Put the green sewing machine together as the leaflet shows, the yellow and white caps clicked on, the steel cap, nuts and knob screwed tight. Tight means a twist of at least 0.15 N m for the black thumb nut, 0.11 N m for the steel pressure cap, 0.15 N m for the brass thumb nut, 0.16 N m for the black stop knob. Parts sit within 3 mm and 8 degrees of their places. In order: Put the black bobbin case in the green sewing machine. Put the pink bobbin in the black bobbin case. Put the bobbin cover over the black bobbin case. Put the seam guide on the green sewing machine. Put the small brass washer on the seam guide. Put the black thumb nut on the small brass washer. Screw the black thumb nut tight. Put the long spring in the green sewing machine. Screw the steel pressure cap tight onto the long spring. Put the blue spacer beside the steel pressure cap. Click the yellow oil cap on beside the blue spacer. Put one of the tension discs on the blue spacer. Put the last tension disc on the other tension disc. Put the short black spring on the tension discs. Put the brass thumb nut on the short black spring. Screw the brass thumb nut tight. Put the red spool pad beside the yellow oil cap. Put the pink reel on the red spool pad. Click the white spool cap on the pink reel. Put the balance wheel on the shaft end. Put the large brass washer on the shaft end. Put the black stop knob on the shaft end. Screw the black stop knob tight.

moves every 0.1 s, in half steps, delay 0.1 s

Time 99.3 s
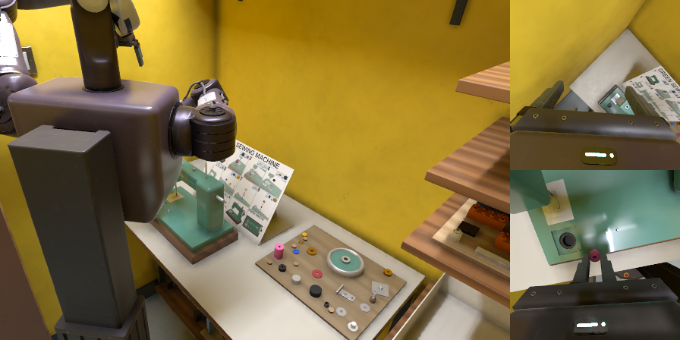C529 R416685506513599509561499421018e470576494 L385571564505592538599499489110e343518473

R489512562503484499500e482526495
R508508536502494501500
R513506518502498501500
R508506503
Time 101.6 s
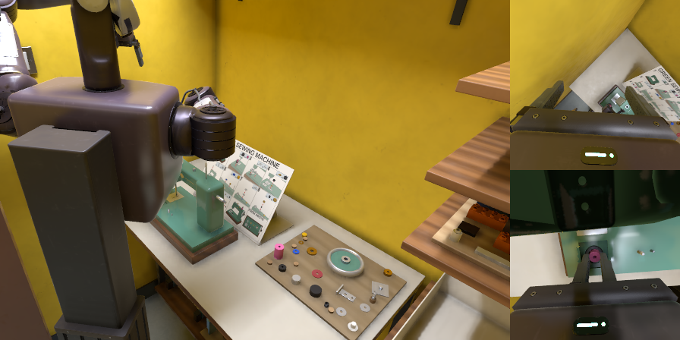C529 R415691518513598512569500427018e465582493 L385571564505592538599499489110e343518473

R502502497493500507500
R504500498490500512500
R503500499489500514500
R504500498487500513500
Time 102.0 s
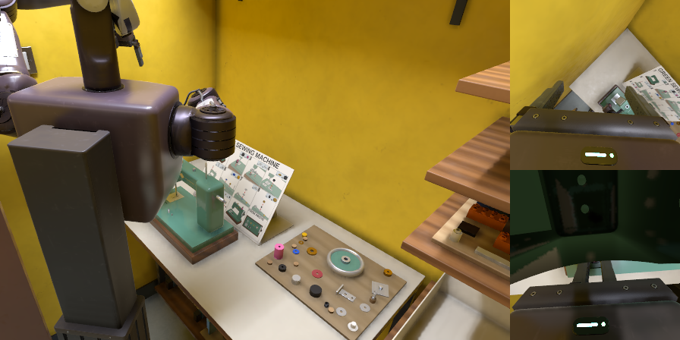C529 R415692518507599507569500427018e469583493 L385571564505592538599499489110e343518473

R502500497491500511500
R501500498494500506500
hold
hold
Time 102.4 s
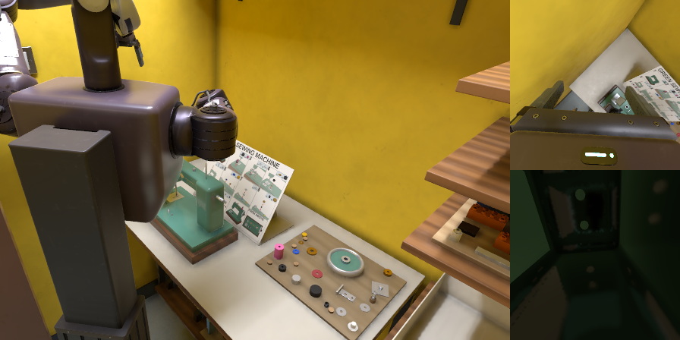C529 R415692518500600500569500427018e474584494 L385571564505592538599499489110e343518473

hold
hold
R504498498502500501510
R504498498502500501509
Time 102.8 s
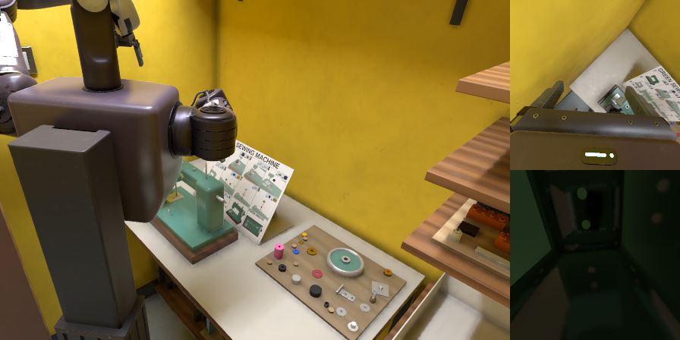C529 R415692518500600499569500427018e473584494 L385571564505592538599499489110e343518473

R501498498500500500500
hold
hold
hold
